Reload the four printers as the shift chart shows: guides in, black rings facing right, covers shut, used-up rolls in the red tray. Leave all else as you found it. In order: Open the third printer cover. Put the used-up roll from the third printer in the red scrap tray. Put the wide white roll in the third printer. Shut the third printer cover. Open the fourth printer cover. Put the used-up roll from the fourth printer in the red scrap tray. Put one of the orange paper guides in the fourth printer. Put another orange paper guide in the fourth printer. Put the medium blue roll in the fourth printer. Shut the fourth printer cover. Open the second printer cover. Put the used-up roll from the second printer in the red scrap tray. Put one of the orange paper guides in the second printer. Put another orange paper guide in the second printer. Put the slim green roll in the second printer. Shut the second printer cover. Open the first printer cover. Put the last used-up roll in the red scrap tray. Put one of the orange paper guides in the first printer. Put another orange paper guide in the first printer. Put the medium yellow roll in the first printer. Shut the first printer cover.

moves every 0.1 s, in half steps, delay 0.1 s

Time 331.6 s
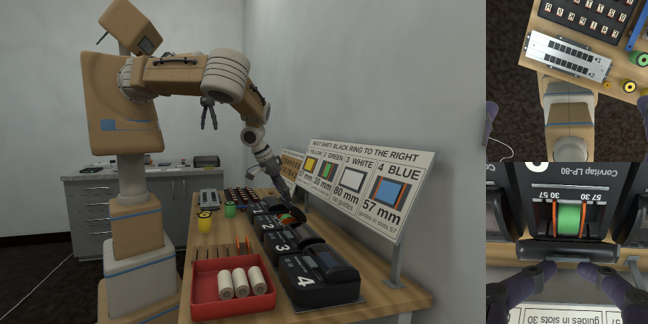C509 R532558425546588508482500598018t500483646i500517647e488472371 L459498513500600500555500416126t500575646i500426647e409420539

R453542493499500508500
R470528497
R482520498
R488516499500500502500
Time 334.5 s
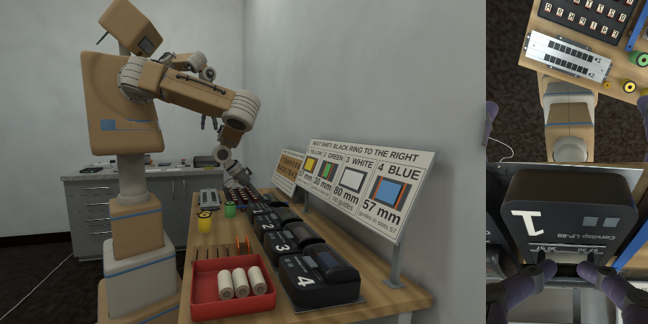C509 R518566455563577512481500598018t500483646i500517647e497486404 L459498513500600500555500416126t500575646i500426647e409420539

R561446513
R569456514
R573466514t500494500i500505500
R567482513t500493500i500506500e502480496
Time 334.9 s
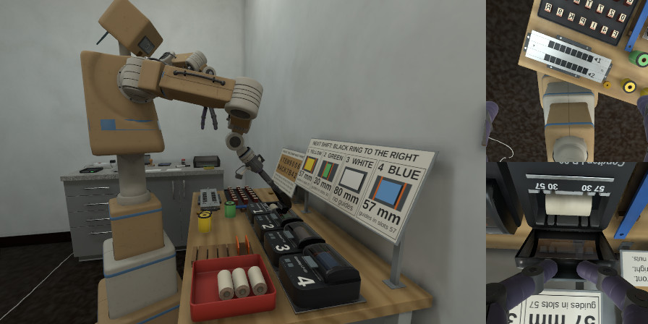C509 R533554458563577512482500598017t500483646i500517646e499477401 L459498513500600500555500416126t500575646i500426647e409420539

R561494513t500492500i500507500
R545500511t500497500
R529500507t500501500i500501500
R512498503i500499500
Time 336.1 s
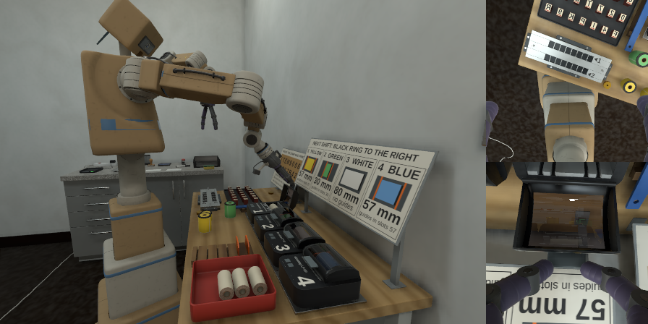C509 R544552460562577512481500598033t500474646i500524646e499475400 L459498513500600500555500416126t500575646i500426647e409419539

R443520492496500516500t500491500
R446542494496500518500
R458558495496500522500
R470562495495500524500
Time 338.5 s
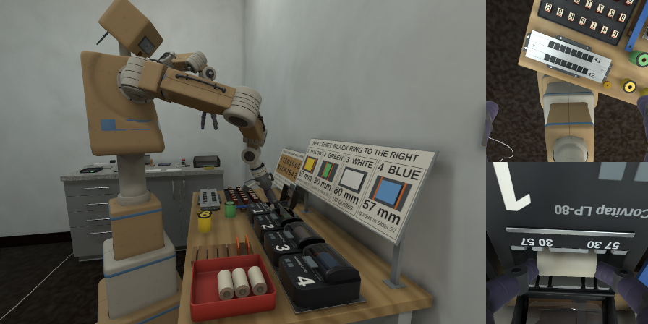C509 R531577457540591507481501598047t500468646i500531646e498484405 L459498513500600500555500416126t500575646i500426647e409420539

R496446498
R490420483500500502500
R478410461499500506500t500511497i500483496
R464420428497500510500i500483497
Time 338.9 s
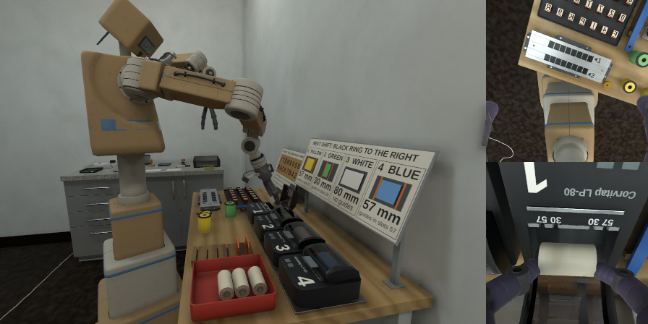C509 R529563453539592508481500598047t500468646i500531646e499477398 L459498513500600500555500416126t500575646i500426647e409420539

R451440400496500516500i500484497e484454410
R441460379496502520500t500510498
R436476372495502524500
R437488374495500526500
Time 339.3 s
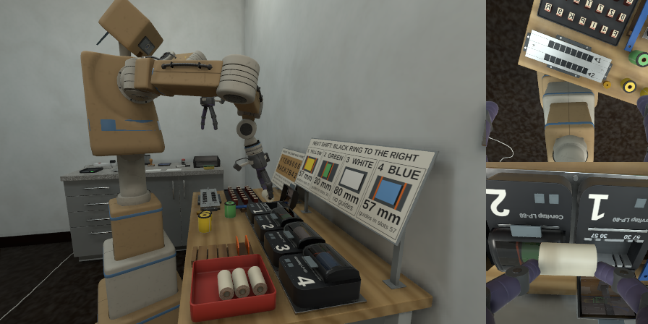C509 R518554430528596506482500598047t500468646i500532646e493470377 L459498513500600500555500416126t500575646i500426647e409420539

R437496376495500526500
R437504374493500525500t500509498i500485497
R436510372493500523500
R437516376495502524500
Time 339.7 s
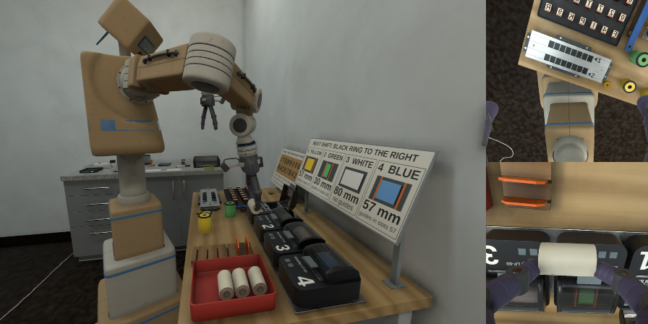C509 R507555408513599503481500598047t500468646i500532646e482468362 L459498513500600500555500416126t500575646i500426647e409420539

R437520376495502524500
R439524379495500524500
R441528379495500524500
R441534379496500522500
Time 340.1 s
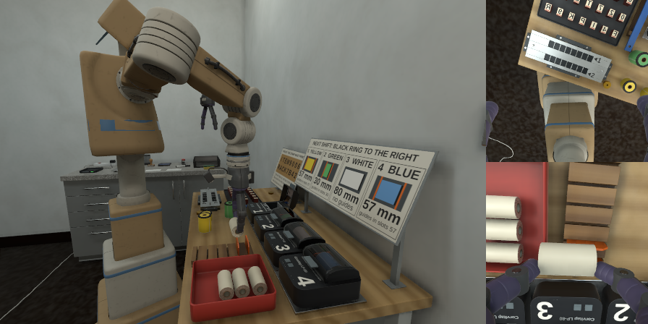C509 R493561379495600500482499598047t500468646i500532646e464464347 L459498513500600500555500416126t500575646i500426647e409420539

R443536383496500520500
R450530404496500514500e477496487
R463522432497500508500e485502494
R480510466e492504497
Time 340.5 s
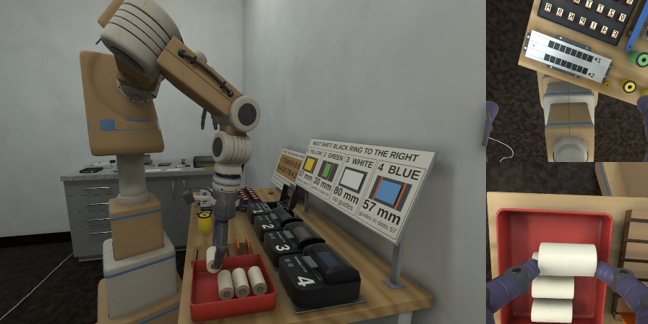C509 R483568358484599498482499598047t500468646i500532646e458462344 L459498513500600500555500416126t500575646i500426647e409419539

R489502489498500502500
R498496500
hold
R498500502
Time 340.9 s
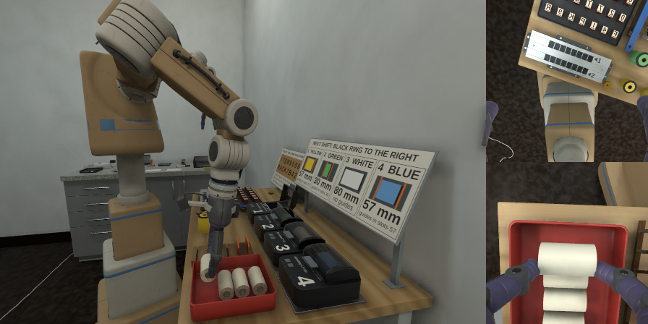C509 R482569357483599497482500598047t500468646i500532646e457463344 L459498513500600500555500416126t500575646i500426647e409420539

R496518502
R496538502498502500500
R498548502
R498546502t500507499i500488498
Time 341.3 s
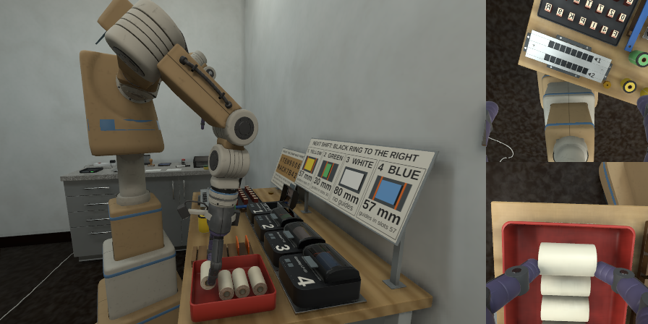C509 R482576357483598496483500599047t500468646i500532646e462465346 L459498513500600500555500416126t500575646i500426647e409420539

R498532502t500502500i500496500
R498514502t500499500i500501500
Rt500497500i500503500
Rt500496500i500505500
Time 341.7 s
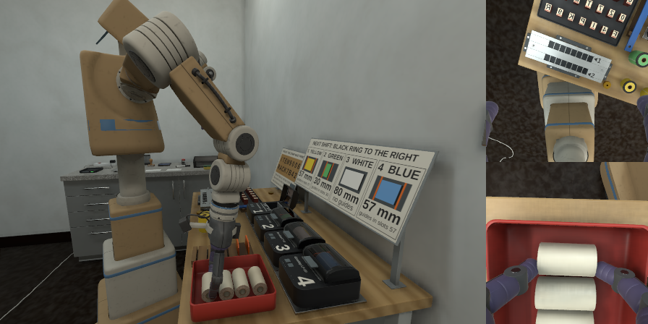C509 R482581357483598496483501599052t500465646i500534647e465466348 L459498513500600500555500416126t500575646i500426647e409420539

hold
hold
Rt500499500
Rt500499500
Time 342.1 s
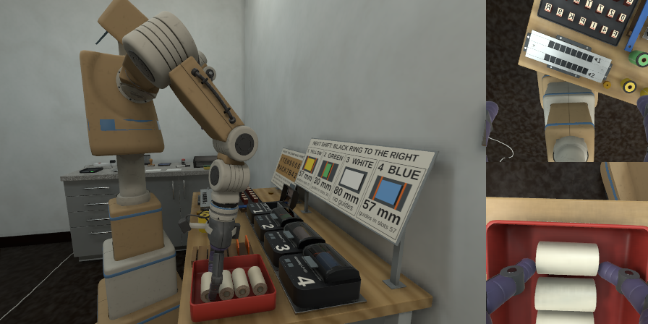C509 R482581357483598496483501599058t500463646i500537647e465466348 L459498513500600500555500416126t500575646i500426647e409420539

hold
R496494500
R496478500
R498458502t500505500i500495500
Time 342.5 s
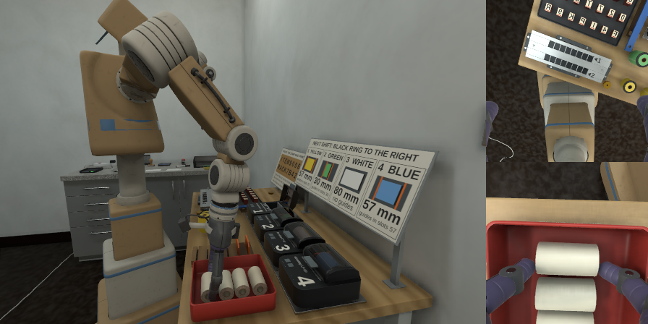C509 R482579357483598496483501599059t500462646i500537647e463466347 L459498513500600500555500416126t500575646i500426647e409420539

R501452510504494498500t500512500i500488500
R504456519508488499500t500512500i500488500
R509464529514472500500t500512500i500488500
R512474538520456498500t500512500i500488500
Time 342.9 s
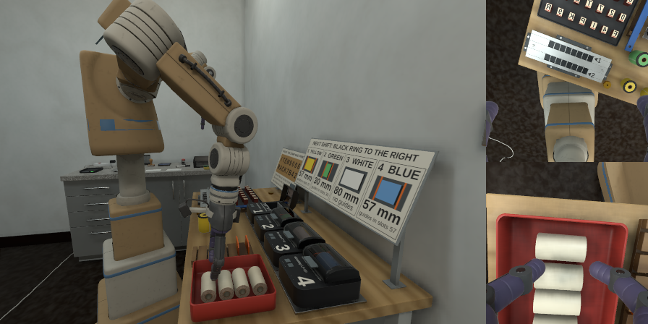C509 R483571360484599500473495596035t500474646i500526647e459463345 L459498513500600500555500416126t500575646i500426647e409420539

R511482544527442493500t500508500
R511486544531438491500t500507498i500490497
R513488544532434487500t500503500i500496500e496504498
R513492544530434485500t500507498i500490497
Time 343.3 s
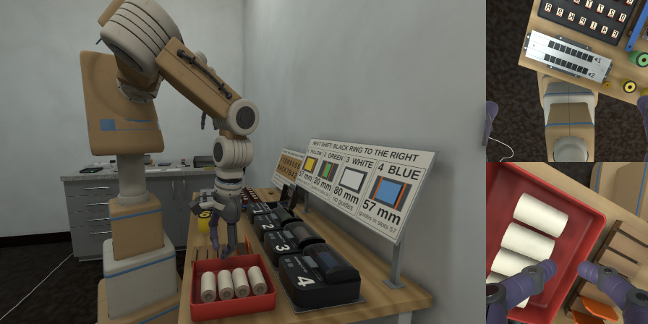C509 R487568370487598514435481573015t500484645i500515645e458462344 L459498513500600500555500416126t500575646i500426647e409420539

R513496546530434483500t500515494i500480491
R513498546530434481500t500502499i500497499
R513500544529438477500t500496502i500506503
R513502544529438473500
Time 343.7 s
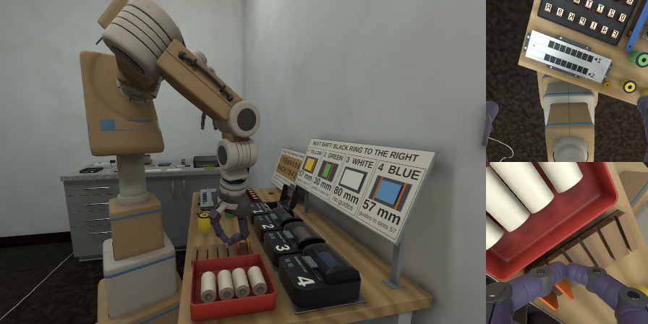C509 R490568379490595529407480530003t500489644i500508644e459463345 L459498513500600500555500416126t500575646i500426647e409420539

R511504544527440473500
R511506544525444473500
R511506542519458478500
R512506538512472485500
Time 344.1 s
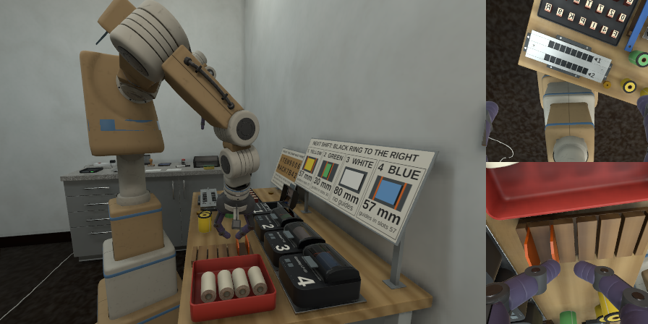C509 R493570388492591541400494493012t500486646i500514646e461464346 L459498513500600500555500416126t500575646i500426647e409420539

R506504523505486492500
R499500510502496496500
hold
hold
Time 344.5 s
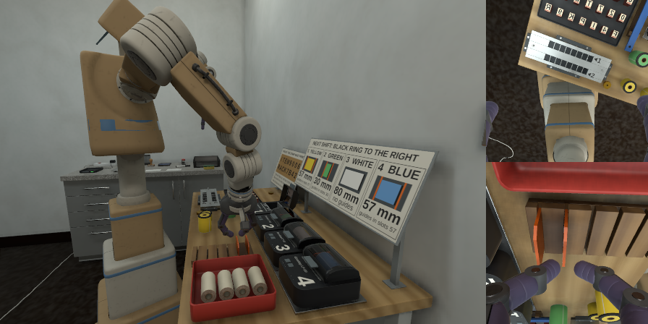C509 R494571392493590544401500484012t500486646i500514647e464465347 L459498513500600500555500416126t500575646i500426647e409420539

R498514500500502500500
R500528500500504498500t500504500i500495500
R500526500
R498510500t500504500i500495500
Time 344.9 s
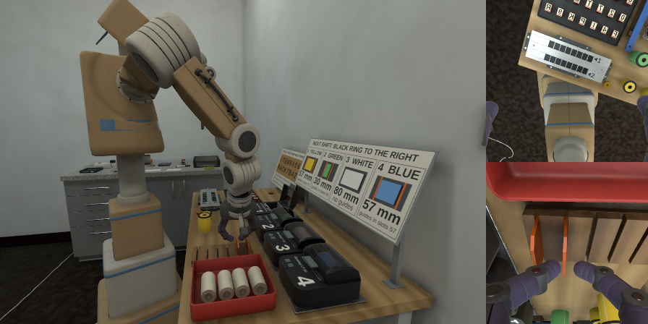C509 R495575392494590544401500486007t500488646i500512647e466467349 L459498513500600500555500416126t500575646i500426647e409420539

R496502502t500504500i500495500
R496498502t500504500i500495500
Rt500504500i500495500
Rt500504498i500493496
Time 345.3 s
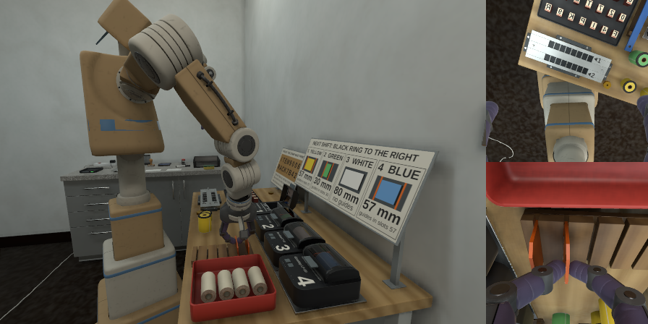C509 R494576392494590544401500486000t500491646i500508647e466467349 L459498513500600500555500416126t500575646i500426647e409420539

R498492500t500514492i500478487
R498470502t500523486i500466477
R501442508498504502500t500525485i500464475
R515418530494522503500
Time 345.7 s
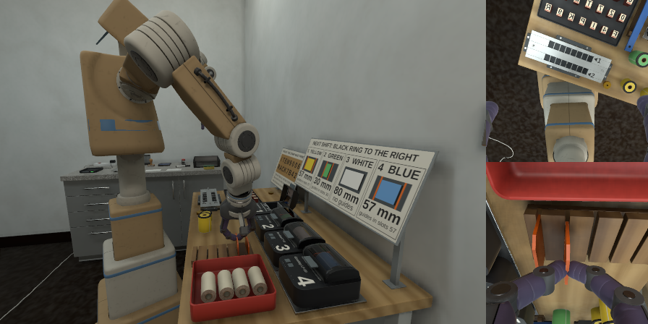C509 R495570392495590543401500487000t500493645i500506646e463465347 L459498513500600500555500416126t500575646i500426647e409420539

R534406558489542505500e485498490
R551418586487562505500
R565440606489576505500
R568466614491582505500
